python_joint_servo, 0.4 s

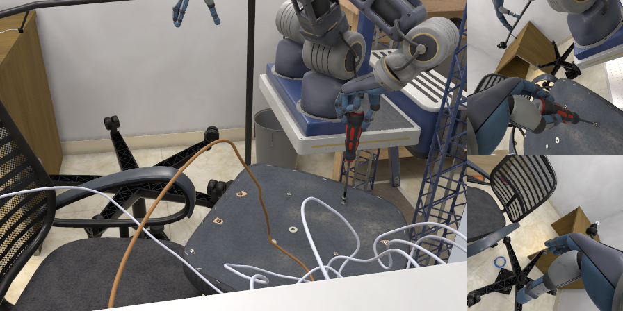R joints -18 -14 11 132 -28 32 50, 521 7 951, 0 0 -100, 100 0 0, 81, tips 13 -10 103, 18 89 104, 3 90 105, -11 90 102. L joints 33 36 -76 119 -137 -98 0, 260 425 859, 3 -3 -100, -67 74 -4, 21, tips 13 -20 104, 20 -52 105, 6 -55 105, -8 -36 47. Torso joints 359. Camera 650 1224 1289, -16 -84 -51, -98 18 1
right.servo_j([-0.312, -0.243, 0.193, 2.301, -0.493, 0.558, 0.865])
right.gripper.move(0.081)
right.move_thumb(0.013, -0.010, 0.103)
right.move_index(0.018, 0.089, 0.104)
right.move_middle(0.003, 0.090, 0.105)
right.move_ring(-0.011, 0.090, 0.102)
left.servo_j([0.582, 0.634, -1.333, 2.085, -2.398, -1.717, -0.003])
left.gripper.move(0.021)
left.move_thumb(0.013, -0.020, 0.104)
left.move_index(0.020, -0.052, 0.105)
left.move_middle(0.006, -0.055, 0.105)
left.move_ring(-0.008, -0.036, 0.047)
torso.move(0.359)

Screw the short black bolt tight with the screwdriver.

right.servo_j([-0.312, -0.243, 0.194, 2.301, -0.494, 0.558, 0.866])
left.servo_j([0.480, 0.593, -1.155, 1.985, -2.833, -1.607, -0.463])
left.gripper.move(0.005)
left.move_thumb(0.015, -0.042, 0.097)
left.move_index(0.020, -0.048, 0.103)
left.move_middle(0.005, -0.038, 0.097)
